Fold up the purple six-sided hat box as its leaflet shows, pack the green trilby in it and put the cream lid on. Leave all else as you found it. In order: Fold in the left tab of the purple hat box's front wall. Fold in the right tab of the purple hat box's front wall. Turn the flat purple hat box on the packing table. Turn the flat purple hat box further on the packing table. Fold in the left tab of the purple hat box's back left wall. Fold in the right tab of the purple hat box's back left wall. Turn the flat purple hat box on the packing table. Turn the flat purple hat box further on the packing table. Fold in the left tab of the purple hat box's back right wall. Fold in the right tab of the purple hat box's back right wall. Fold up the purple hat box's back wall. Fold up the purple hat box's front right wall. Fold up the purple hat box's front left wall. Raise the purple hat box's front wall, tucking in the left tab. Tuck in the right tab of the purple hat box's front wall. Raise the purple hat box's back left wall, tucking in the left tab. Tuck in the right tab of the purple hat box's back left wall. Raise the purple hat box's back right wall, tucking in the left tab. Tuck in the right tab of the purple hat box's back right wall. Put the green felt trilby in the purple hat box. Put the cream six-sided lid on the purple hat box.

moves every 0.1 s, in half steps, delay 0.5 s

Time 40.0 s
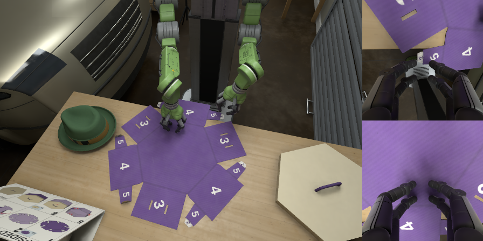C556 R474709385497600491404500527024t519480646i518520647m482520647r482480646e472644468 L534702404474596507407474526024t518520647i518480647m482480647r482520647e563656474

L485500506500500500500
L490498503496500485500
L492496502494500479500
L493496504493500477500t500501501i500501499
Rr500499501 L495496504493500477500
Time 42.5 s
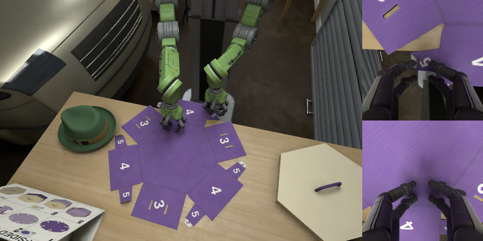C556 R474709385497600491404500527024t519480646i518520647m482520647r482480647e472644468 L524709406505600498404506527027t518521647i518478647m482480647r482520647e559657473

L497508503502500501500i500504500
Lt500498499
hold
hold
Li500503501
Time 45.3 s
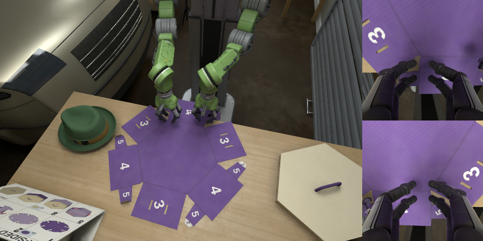C556 R469702396504599490404507527024t519480646i518520647m482521647r482479647e470645477 L508702391495600497404496527024t518520646i518480647m482480647r482520647e551654460

R473502560503500489500 L502526501
hold
hold
Lm500499501
hold
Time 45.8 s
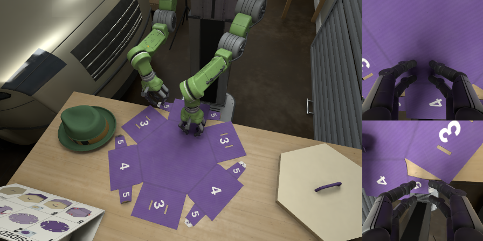C556 R456702422522597491406523526024t519480646i518520647m482520647r482479647e466648499 L495709379498600491404501527024t518520646i518480647m482480647r482520647e540650448

Lr500501501
R502516499
R503548497 Lm500498501
R503558497499500490500
R501538498493500477500
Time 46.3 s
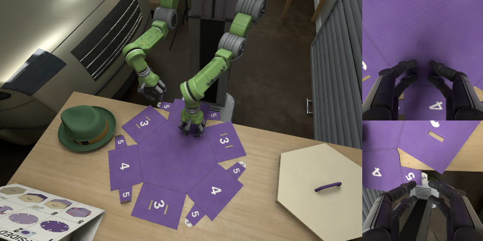C556 R454702426525597493407526526024t519480646i518520647m482520647r482479647e467648502 L495709379497600491404500527024t518520646i518480647m482481646r482520646e540650448

R505516496490500474500
R515506496491500477500
R518500497497500490500e501512502 Lm500498502r500502502
R512496499502500508500
R508494500505500519500
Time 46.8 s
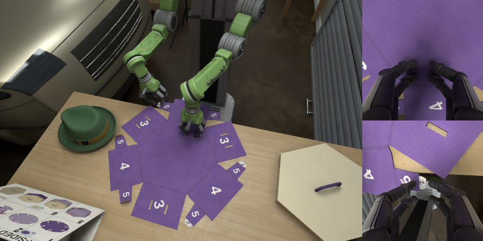C556 R455711426530595492408531526024t519480646i518520647m482520647r482479647e466650502 L495709379497600491404500527024t518520646i518480647m482481646r482520646e540650448

R506494498507502523500
R506494498507502523500
R506494498507500523500t499500501i500499499 Lr500503501
R506496498507500523500i500498499 Lm500497501
R506496498507500525500t500499501
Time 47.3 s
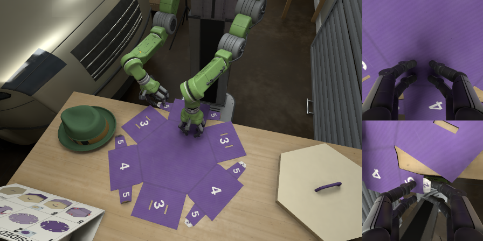C556 R457712425537592490411539525024t519480646i518520647m482520647r482479647e466653501 L495709379497600491404500527024t518520646i518480647m482480646r482519646e540651448

R506498500507500525500i500496498
R506498500509500523500
R508498500509500523500i500495498 Lm500497502r500503502
R510498497507500525500
R512498497507498523500t500498501i500494498 Lm500496502r500504502
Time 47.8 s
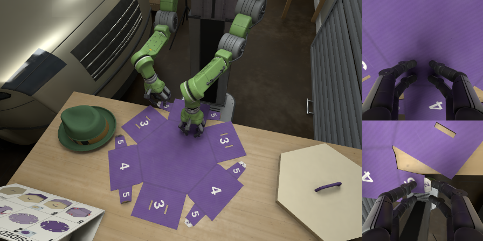C556 R458710425517598495405518527026t518481646i518523648m482520647r482479647e468651502 L495709379497600491404500527024t518520646i518480647m482481646r482519646e540651448

R515498496508498521500i500493498
R520500496506500515500
R522500496502500508500t500496502i500493498
R522502496499500498500t500495502i500493498
R519504495499500490500i500493498
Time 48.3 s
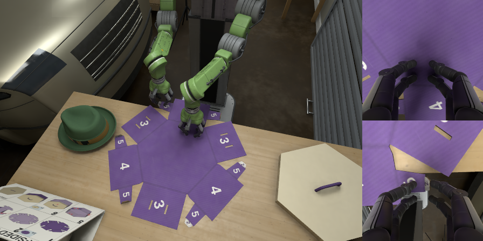C556 R459709425495600501404495527025t518482646i518523647m482520647r482479647e469650501 L495709379497600491404500527024t518520646i518480647m482481647r482519647e540651448

R513504496498500484500t500495501i500492498 Lr500505502
R506504500495500481500
R502504501494498479500i500492498
R502504501493498477500t500499500
R501502502495500483500t500502499 Lm500495502
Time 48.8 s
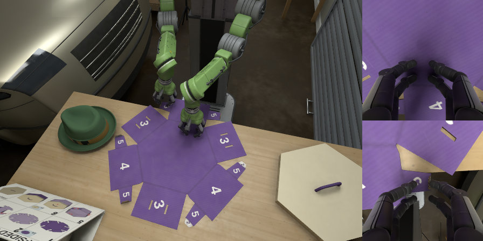C556 R463709423488599503405488527024t518481647i518522647m482520647r482479647e470650498 L495709379497600491404500527024t518520646i518480647m482480647r482519647e540651448

R501502502497500490500t500503499i500498500 Lr500506502
hold
Ri500503501
Ri500504502
Ri500505502
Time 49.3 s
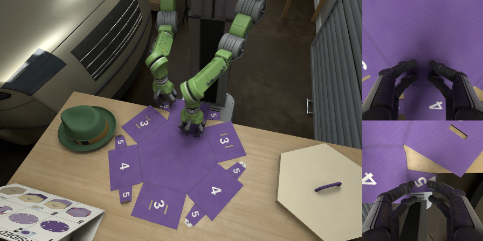C556 R464709423506600498404506527023t518477648i518516645m482520647r482479647e469651500 L495709379497600491404500527024t518520646i518480647m482481647r482519647e540651448

Ri500506502 Lm500494502r500506501
Ri500507502
Ri500508503
Ri500509503 Lm500493502
R502494499i500510503
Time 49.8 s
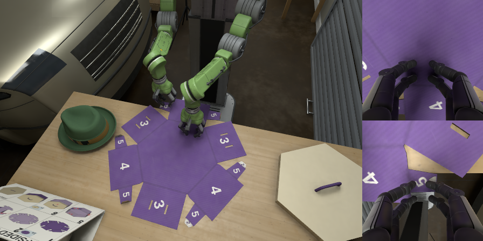C556 R464710423508600497404509527018t518480647i518514645m482520647r482479647e469651501 L495709379497600491404500527024t518520646i518480647m482481647r482520647e540651448

R504478499i500511503 Lr500505502
R502462499i500510502 Lm500492502
R499454502
R496462501i500498499
R498480501502500499500i500495499 Lr500506503
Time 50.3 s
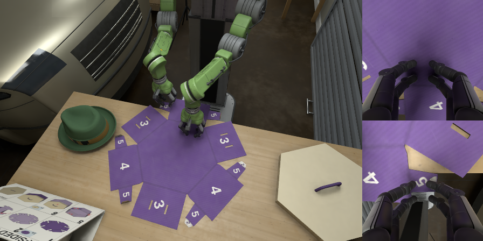C556 R465709423508600497404509527020t518480647i518515646m482520647r482479647e469651501 L495709379497600491404500527024t518520646i518480647m482481646r482520646e540651448

Ri500495499 Lm500492503
hold
Lr500507503
hold
Ri500499500
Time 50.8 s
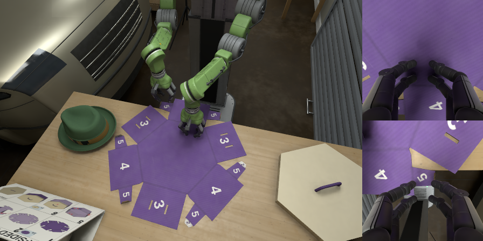C556 R464700423508600497404509527029t518480647i518524648m482520647r482479647e469648501 L495709379497600491404500527024t518520646i518480647m482480646r482520646e540651448

R502500499 Lr500508502
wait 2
R500500500
hold
R499500498500502500500 L503506503r500508503
R500502492499516502500 L503476503
